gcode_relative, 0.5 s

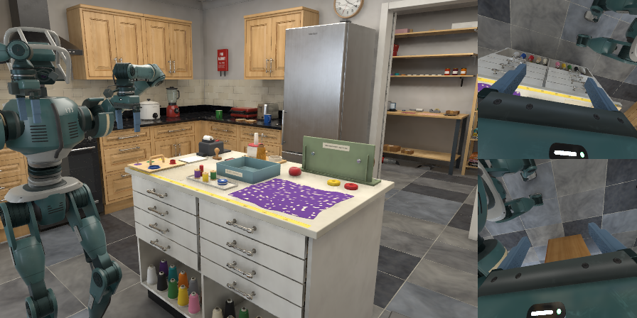R 321 -147 387, 0 0 -100, 100 0 0, 110. L 383 166 329, 0 0 -100, -100 0 0, 110. Base. Camera 1548 -531 512, -64 74 -23, 76 65 0

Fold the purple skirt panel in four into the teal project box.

M100 (base) 24.8 -1.8 1.8
